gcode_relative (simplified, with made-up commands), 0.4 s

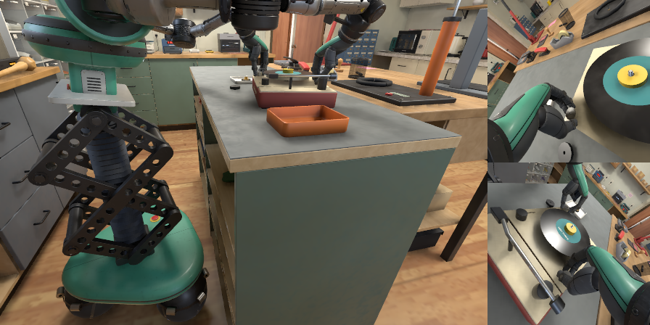R 618 -272 929, -1 0 -100, 6 100 0, 1, tips 32 44 120, 23 61 125, 6 59 123, -10 43 56, -22 41 51. L 535 -19 929, 0 1 -100, -92 -40 0, 17, tips 15 -29 124, 25 -62 126, 6 -61 125, -10 -43 56, -22 -42 51. Base. Camera 18 -861 1057, 42 78 -47, 88 -47 1

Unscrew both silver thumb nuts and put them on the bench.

T1 G91 G1 X-1.1 Y0.0 Z-0.4 A0.2 B0.1 C-4.0 S19.2
T1 M100 (thumb) 0.3 -31.8 10.1
T1 M100 (index) 1.8 20.3 4.4
T1 M100 (middle) 0.2 17.4 5.5
T1 M100 (ring) -0.2 -1.8 7.9
T1 M100 (little) 0.6 -2.5 6.3
T2 G91 G1 X0.8 Y0.1 Z-0.9 A-0.4 B0.2 C-3.8 S18.1
T2 M100 (thumb) -5.5 23.0 8.1
T2 M100 (index) 3.6 -15.9 5.2
T2 M100 (middle) 0.3 -10.2 3.6
